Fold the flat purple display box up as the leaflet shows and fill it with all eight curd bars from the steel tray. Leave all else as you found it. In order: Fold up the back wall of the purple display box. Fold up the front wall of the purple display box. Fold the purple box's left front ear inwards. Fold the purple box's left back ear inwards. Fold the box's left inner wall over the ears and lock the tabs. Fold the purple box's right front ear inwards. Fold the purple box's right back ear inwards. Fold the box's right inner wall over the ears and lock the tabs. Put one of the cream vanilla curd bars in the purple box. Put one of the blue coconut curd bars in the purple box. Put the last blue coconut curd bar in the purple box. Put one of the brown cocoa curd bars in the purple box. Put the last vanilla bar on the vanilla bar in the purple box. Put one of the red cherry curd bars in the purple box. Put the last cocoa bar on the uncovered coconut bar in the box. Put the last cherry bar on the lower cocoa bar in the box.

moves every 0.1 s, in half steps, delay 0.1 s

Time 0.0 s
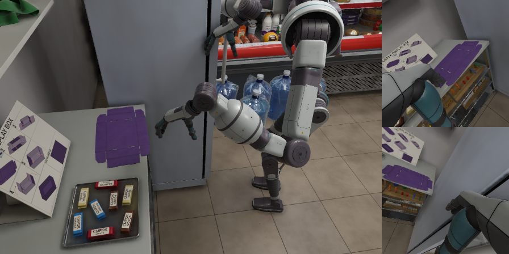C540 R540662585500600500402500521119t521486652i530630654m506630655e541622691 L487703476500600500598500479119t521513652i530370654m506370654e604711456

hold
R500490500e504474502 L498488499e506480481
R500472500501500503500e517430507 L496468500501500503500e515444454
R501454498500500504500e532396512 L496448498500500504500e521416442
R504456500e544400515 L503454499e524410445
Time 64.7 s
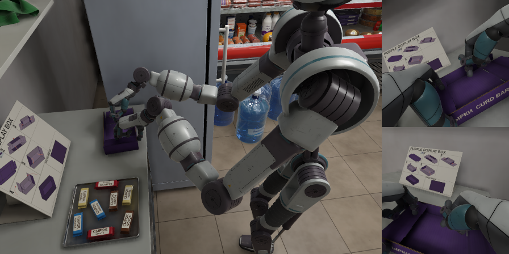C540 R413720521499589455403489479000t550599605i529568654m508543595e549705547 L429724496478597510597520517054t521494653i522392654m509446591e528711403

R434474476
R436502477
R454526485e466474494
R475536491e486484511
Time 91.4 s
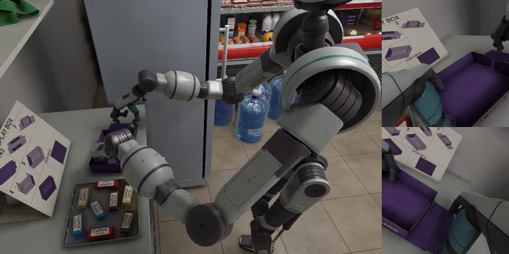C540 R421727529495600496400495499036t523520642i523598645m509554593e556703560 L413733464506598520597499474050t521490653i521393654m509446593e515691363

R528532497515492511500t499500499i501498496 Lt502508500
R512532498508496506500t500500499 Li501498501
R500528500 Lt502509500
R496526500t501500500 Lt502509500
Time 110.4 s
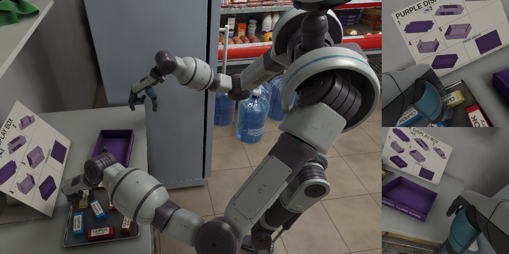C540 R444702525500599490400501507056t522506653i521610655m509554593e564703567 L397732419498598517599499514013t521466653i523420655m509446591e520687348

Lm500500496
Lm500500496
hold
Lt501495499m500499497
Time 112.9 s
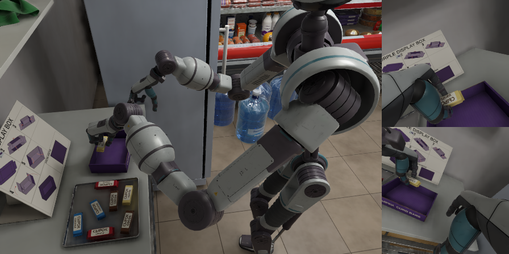C540 R444702525500599490400501507056t522506653i521610655m509554593e564703567 L407712477483597517599516503013t522466653i524420655m509445583e509691375

L513522584499504506500e499512558
L513530571499504506500e503514547
L507522540
L503508514
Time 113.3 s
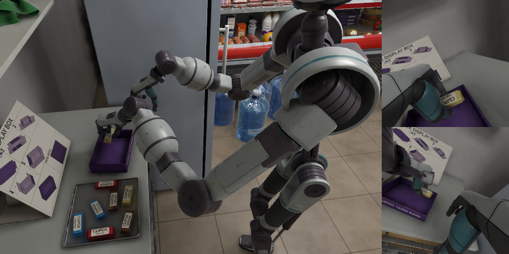C540 R444702525500599490400501507056t522506653i521610655m509554593e564703567 L410716494480596517598521500013t522466653i524420655m509445583e509693388

hold
hold
hold
hold
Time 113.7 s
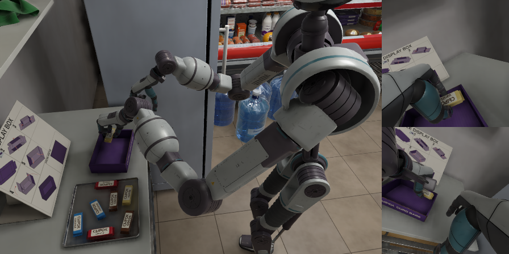C540 R444702524500599490400501507056t522506653i521610655m509554593e564703567 L410717494479596517598521500013t522466653i524420655m509445583e509694389

L493520501502500501500
L487542501
L487554501
L488546502
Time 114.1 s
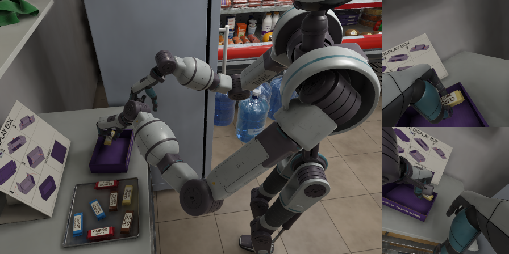C540 R445703525500599490400501507056t522506653i521610655m509554593e564703567 L408722495479596518598521500013t522466653i524420655m509445583e510695390

L493536501
L494530498e502502501
L494524498
L494520498
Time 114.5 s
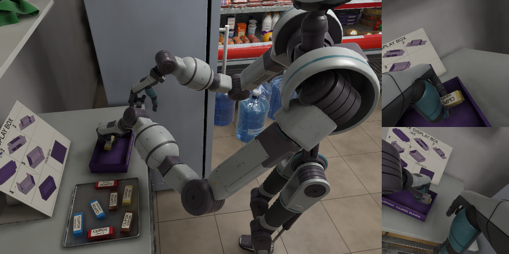C540 R444702525500599490400501507056t522506653i521610655m509554593e564703567 L406730495479596518598521500013t522466653i524420655m509445583e511696391

L499514502
hold
L500504500
hold
L500500500
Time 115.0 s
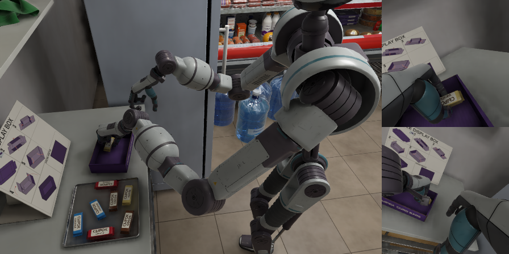C540 R445702525500599490400501507056t522506653i521610655m509554593e564703567 L406731495479596518598521500013t521465653i523419655m509445583e511696391

hold
hold
hold
Lt502496500
Lt501498500i500502500
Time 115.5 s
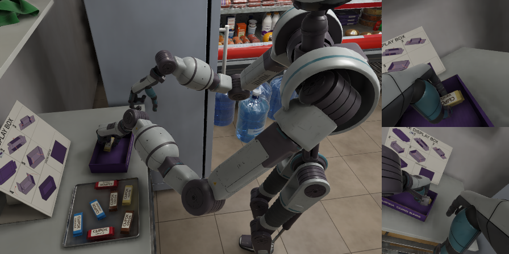C540 R444702525500599490400501507056t522506653i521610655m509554593e564703567 L406731495479596518598521500013t522466653i523419655m509445583e511697391

Lt499500500i500499500
Lt499501500
Li500499500
Lt500502500
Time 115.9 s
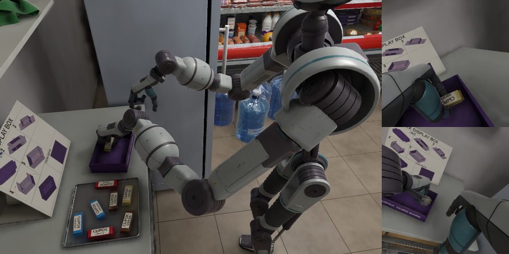C540 R445702525500599490400501507056t522506653i521610655m509554593e564703567 L406731495479596518598521500014t522466653i523418655m509445583e511697391

Lt500503500i500498500
Lt500508499i499493499m500500502
Lt500510500m500500503
Lt500510500m500500507
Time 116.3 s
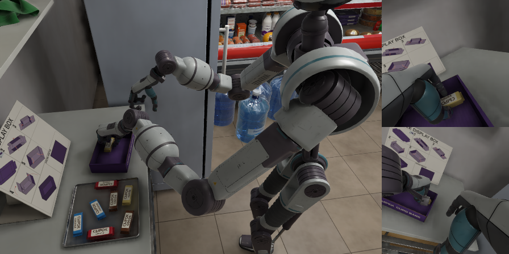C540 R445702525500599490400501507056t522506653i521610655m509554593e564703567 L406731495479596518598521500018t522468653i523415655m509445583e511697391

Lt500508500i499497500m500500507
Lt500507500m500501506
Lt499504501
L502490501t500499501i500501500
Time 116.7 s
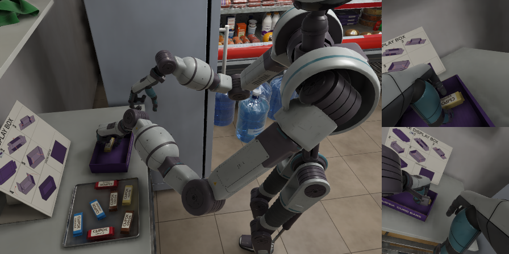C540 R445702525500599490400501507056t522506653i521610655m509554593e564703567 L406731495479596518598521500025t522474652i522412654m509445591e511696391

L504474500t500496501i500503500m500500497
L507454499500498500500t500494500m500501496
L511444494t500499500i500499500m500500501
L516438479501496498500e492488479
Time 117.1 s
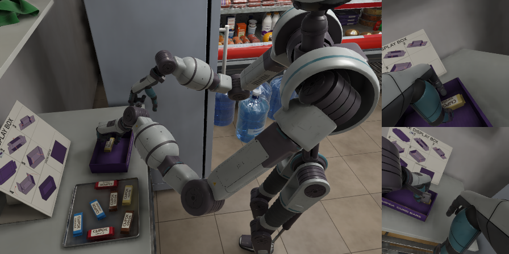C540 R444702525500599490400501507056t522506653i521610655m509554593e564703567 L407726495479596518598521501021t522472653i522414654m509446590e511696391

L518438458502492496500e495488467
L517448427502486494500e504494451
L517468396501480492500e516500439
L513486375502476490500e524504430
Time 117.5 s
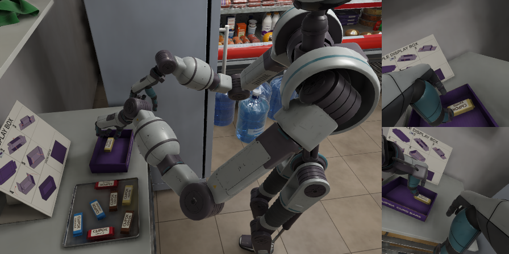C540 R444702525500599489400501507056t522506653i521610655m509554593e564703567 L410714486479596518598520507024t522473653i522411654m509446592e510694384

L511492370502474490500e527502427
L510502367502472490500e531500428
L510506367502472490500e533500429
L509508364502474490500e535496430
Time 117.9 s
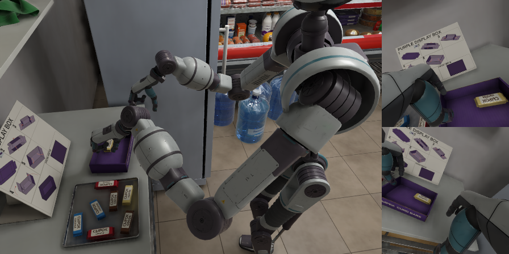C540 R445702524500599489400501507056t522506653i521610655m509554593e564703567 L413712460483597516596513525024t521473653i522411654m509446592e516695369

L509512364502474490500e537496431
L510516367502474490500e538494432
L511522370502476490500e539492434
L509524380501480492500e539492441
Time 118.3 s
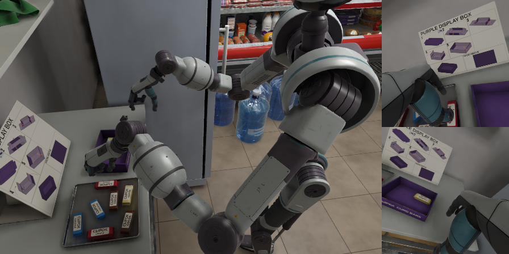C540 R444702525500599489400501507056t522506653i521610655m509554593e564703567 L415714432486598516590506542024t521473653i522411654m509446592e524694355

L507526389501482494500e537492446
L508530401501484494500e533492453
L506528411500486496500e531492459
L502516440499490497500
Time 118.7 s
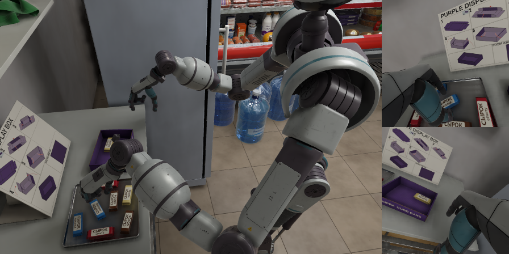C540 R445703525500599489400501507056t522506653i521610655m509554593e564703567 L417720409489598515584501554024t521473653i522411654m509446592e532693343

L502508475
hold
hold
hold
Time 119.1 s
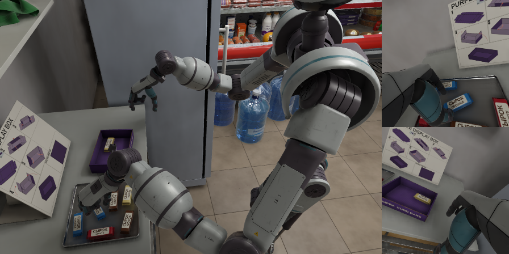C540 R445702525500599490400501507056t522506653i521610655m509554593e564703567 L417722401490598515582500558024t521473653i522411654m509446592e535692339

hold
L487512514
L475524526
L478536525
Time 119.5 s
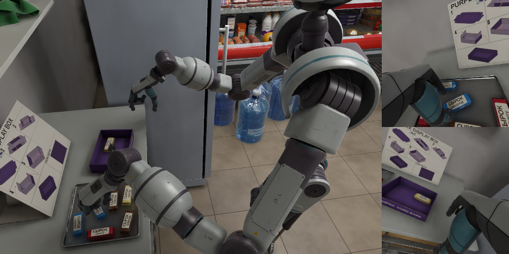C540 R445702524500599490400501507056t522506653i521610655m509554593e564703567 L416723402490598515582500558024t521473653i522411654m509446592e534692340

L487538514498498499500
L497536503
L500530500500500500500
L501518498
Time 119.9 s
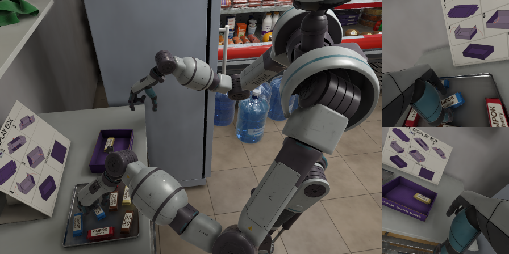C540 R444703525500599490400501507056t522506653i521610655m509554593e564703567 L413730406490599514581500558024t521473653i522411654m509446592e533695345

L500508500
hold
hold
Lt500499500i500501500
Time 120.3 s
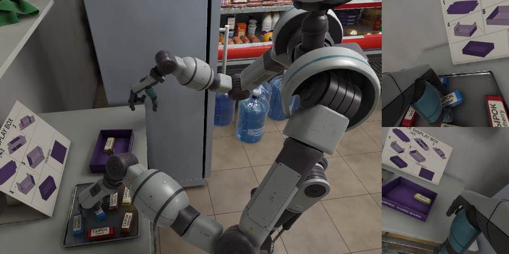C540 R444702525500599490400501507056t522506653i521610655m509554593e564703567 L413732405490599514582500558024t521473653i522411654m509446592e533695346

Lt500495500i500504500
hold
Lt500496500i500504500
Lt500496500i501504500
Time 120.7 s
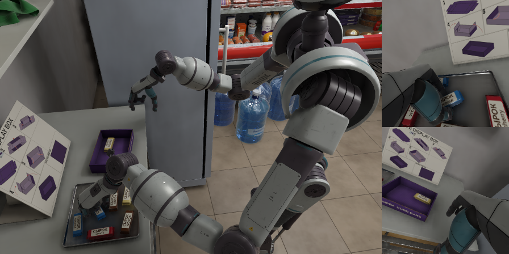C540 R444702525500599490400501507056t522506653i521610655m509554593e564703567 L413732405490599514582500558018t522469653i522414655m509446592e533695346

Li501504500
Lt500496500i501504500
Lt499500500i500501500
Lt500498499i500502499m500500499
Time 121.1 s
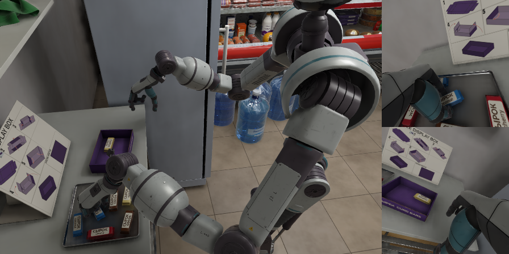C540 R444702525500599490400501507056t522506653i521610655m509554593e564703567 L413732405490599514582500558014t522466653i523418655m509446592e533695346

Lt500496499i500503499m500500497
Li500504499m500501496
Lm500500496
Lm500500496
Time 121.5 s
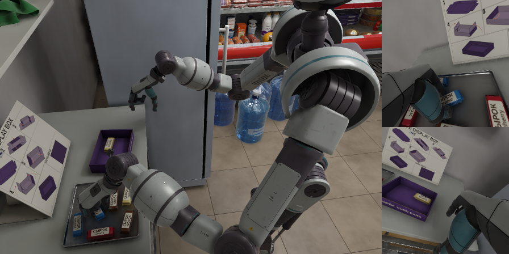C540 R444702525500599490400501507056t522506653i521610655m509554593e564703567 L413732405490599514582500558013t521465653i523418654m509447589e533695346

Lm500500496
hold
L500498500m500499497
L500484500
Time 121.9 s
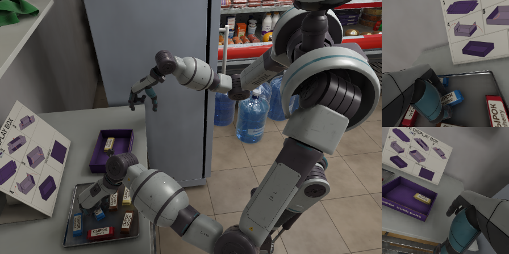C540 R444702525500599490400501507056t522506653i521610655m509554593e564703567 L413732405490599514582500558013t521466653i523418654m509446585e533695346

L502466501e491488492
L502452505
L501448513500504500500
L501442529501508498500
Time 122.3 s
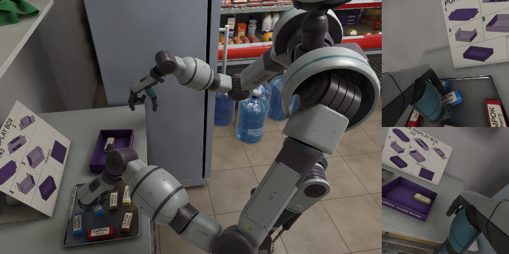C540 R444702525500599490400501507056t522506653i521610655m509554593e564703567 L413725406490599514582500558013t521466653i523418654m509445583e532694345

L501438548501510498500
L501448577502516496500
L504464602502520496500e457496544
L505478620502524496500e456498555
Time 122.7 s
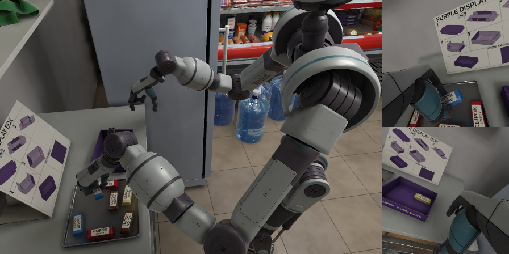C540 R445702524500599490400501507056t522506653i521610655m509554593e564703567 L414714418493599516587498550013t521465653i523418654m509445583e526692349

L505486629502526496500e457502564
L506492631502526494500e458502571
L507498630502524494500e462502573
L504498631502524496500e463500575
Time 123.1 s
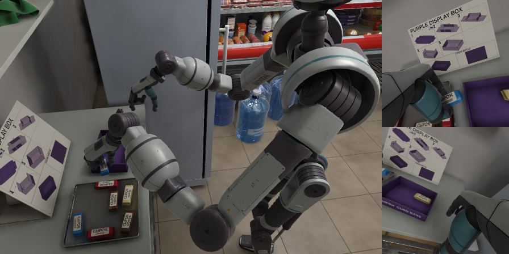C540 R445703525500599490400501507056t522506653i521610655m509554593e564703567 L415712445499599517594495534013t521465653i523418654m509445583e517692361

L504500631502526496500e466498577
L505504629502526496500e468498578
L504504622503524497500e472496575
L504508611503520497500e477496568
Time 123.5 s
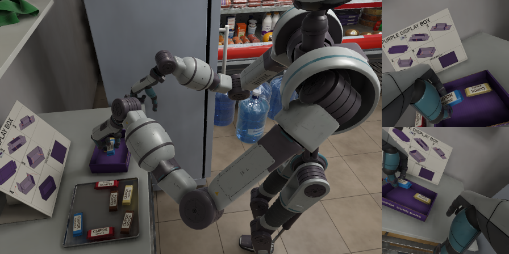C540 R444702525500599490400501507056t522506653i521610655m509554593e564703567 L417712472505598517598492516013t521465653i523418654m509445583e510692378

L504510596503518497500
L503518582503516499500
L503528569503514499500
L501520542
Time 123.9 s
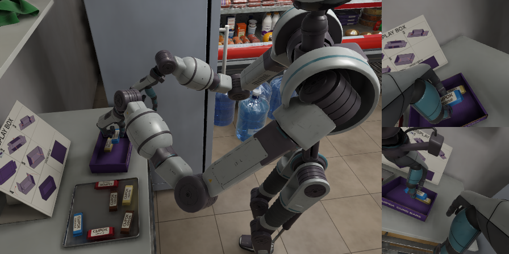C540 R444702525500599490400501507056t522506653i521610655m509554593e564703567 L418715491509598517599490503013t521465653i523418654m509445583e506691391

L500506515
L500500500500500500500
hold
L501500498
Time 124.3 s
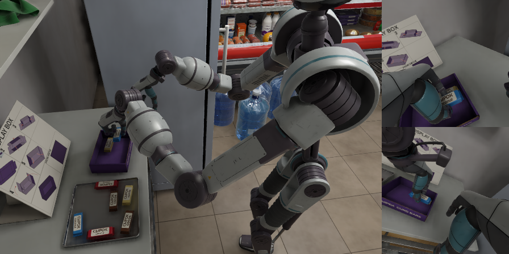C540 R444702525500599490400501507056t522506653i521610655m509554593e564703567 L418717495510598517599489501013t521465653i523418654m509445583e505691395

L500504500
L500522500
L501542498500498500500
L503550499
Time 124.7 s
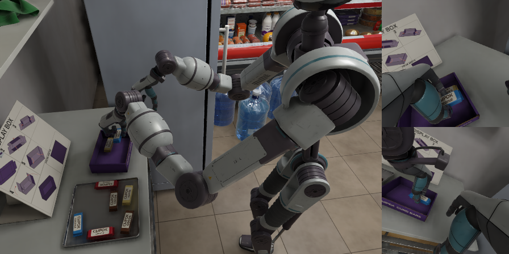C540 R444702525500599490400501507056t522506653i521610655m509554593e564703567 L418720495510598517599489501013t521465653i523418654m509445583e506692395

L504546500
L504538500
L504532500e508506492
L502524501
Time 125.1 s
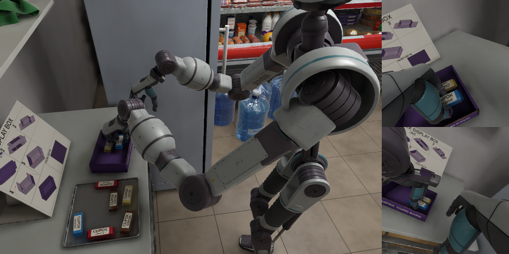C540 R444702525500599490400501507056t522506653i521610655m509554593e564703567 L419729495510598517599489502013t521465653i523418654m509445583e509695395

L501520498
L503514499
L502506501
hold
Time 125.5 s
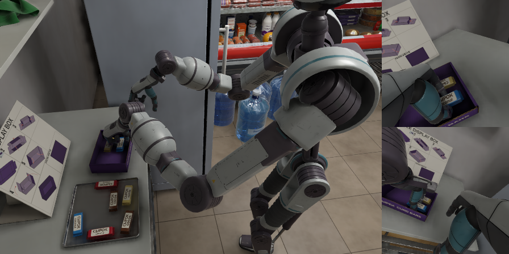C540 R444702525500599490400501507056t522506653i521610655m509554593e564703567 L419732495510598518599490502013t521466653i523419654m509445583e510695394

hold
Li500502500
L497500501t500499500i500501500
Lt500501500i500499500
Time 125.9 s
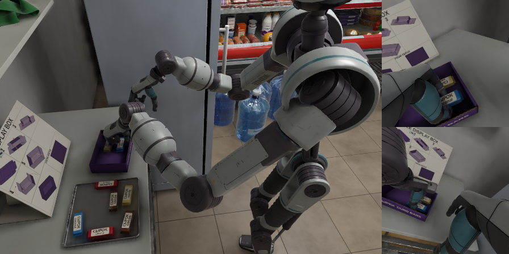C540 R444702525500599490400501507056t522506653i521610655m509554593e564703567 L419732495510598518599490502013t521466653i523419654m509445583e510696394

L500498500
L498482499t500501500i500499500
L496464500t500501500i500499500
L493446497t500503500i499497500
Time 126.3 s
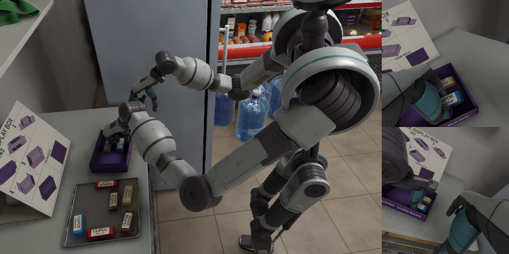C540 R444702525500599490400501507056t522506653i521610655m509554593e564703567 L419730495510598518599490502015t521467653i523417654m509445583e510695395

L493440491t500504500i499496500m500500503
L489436471500498500500m500500506
L486438446499496502500i500498500m500500507
L484454412501494503500t500501500m500500506e497486436
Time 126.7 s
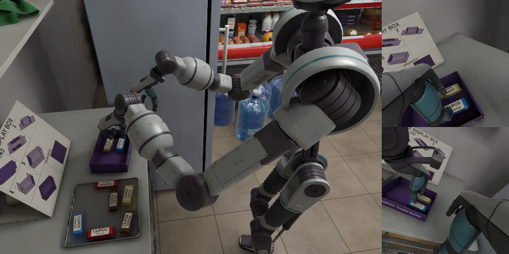C540 R444702525500599489400501507056t522506653i521610655m509554593e564703567 L417718491509598518599490503021t521471653i522413655m509446587e507692393

L481468387501492503500m500500503e508490416
L480486369499492502500m499500502e518494408
L482494366498492504500e525494408
L482500366498492504500m500500501e530494406
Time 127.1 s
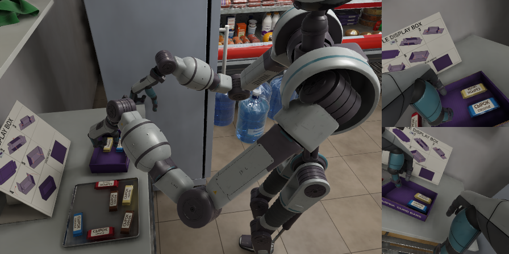C540 R444702524500599489400501507056t522506653i521610655m509554593e564703567 L413712467506598518599492508022t521471653i523413655m509446592e508690378

L481500368500492504500m500500501e533492410
L482506366499492502500e536490413
L482506366498492504500e536486417
L482508366498492504500e539484421
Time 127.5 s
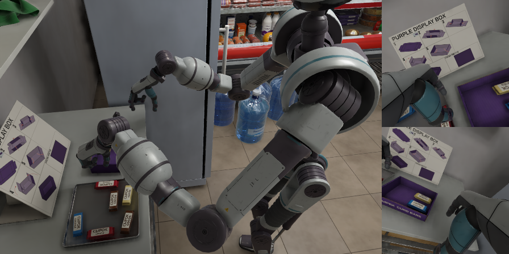C540 R444702525500599489400501507056t522506653i521610655m509554593e564703567 L409712440502598518599495514022t521471653i523413655m508446593e515689359

L482514366498492504500e540486424
L483516368500492504500e540484428
L484522371501492503500e539484434
L483522379499492502500e535482443
